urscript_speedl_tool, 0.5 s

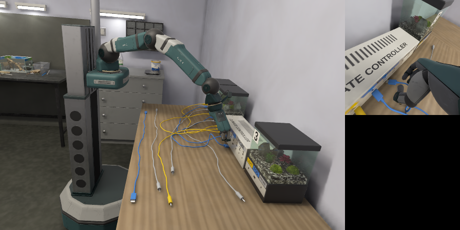R 261 433 914, 20 90 40, 26 34 -90, 9, tips 17 30 106, 18 64 107, 6 43 73. Base. Camera 491, 3 35 94, 100 -8 0

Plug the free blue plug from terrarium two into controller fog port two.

speedl(in_tool([-0.012, 0.033, 0.066, 0.01, -0.02, -0.01]), a=5)
rq_move(224)
set_thumb([0.000, -0.002, 0.000])
set_index([0.000, 0.002, 0.000])
set_middle([0.000, 0.000, 0.000])
set_base([0.000, 0.000, 0.000])
